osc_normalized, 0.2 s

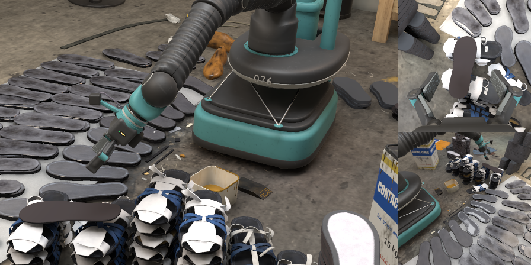R 909 -151 289, 33 -54 -77, -91 -41 -10, 96. Camera 2061 568 1044, -83 -33 -44, -40 91 6

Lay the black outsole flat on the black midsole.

[0.004, 0.002, -0.023, 0.000, 0.000, 0.000, -1.00]
